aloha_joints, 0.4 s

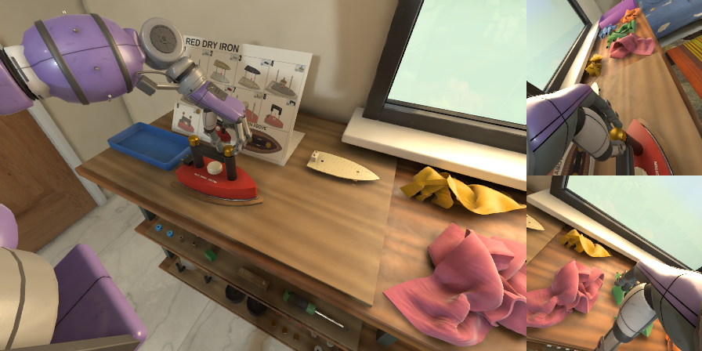R joints 99 60 -45 134 64 -100 61, 462 -202 218, 0 0 -100, 100 0 0, 96, tips 15 -12 123, 21 106 124, 4 106 125, -13 107 122. L joints 145 91 -111 101 117 -67 -50, 443 388 149, -1 1 -100, -57 82 1, 17, tips 15 -30 124, 23 -62 125, 6 -62 125, -10 -40 58. Torso joints 332. Base. Head 41 43. Camera 175 54 458, 55 48 -68, 65 -76 0
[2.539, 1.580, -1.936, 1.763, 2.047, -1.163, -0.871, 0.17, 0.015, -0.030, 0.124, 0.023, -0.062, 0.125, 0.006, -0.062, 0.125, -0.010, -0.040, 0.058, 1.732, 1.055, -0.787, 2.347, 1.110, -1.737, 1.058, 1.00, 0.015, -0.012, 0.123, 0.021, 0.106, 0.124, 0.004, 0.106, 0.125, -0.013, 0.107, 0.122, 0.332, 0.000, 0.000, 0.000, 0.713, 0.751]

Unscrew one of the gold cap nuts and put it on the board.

[2.457, 1.715, -1.823, 2.128, 1.362, -1.036, 0.340, 0.02, 0.017, -0.047, 0.119, 0.022, -0.054, 0.122, 0.006, -0.053, 0.121, -0.010, -0.041, 0.057, 1.733, 1.054, -0.788, 2.347, 1.108, -1.738, 1.058, 1.00, 0.015, -0.012, 0.123, 0.021, 0.106, 0.124, 0.004, 0.106, 0.125, -0.013, 0.107, 0.122, 0.332, 0.000, 0.000, 0.000, 0.712, 0.751]
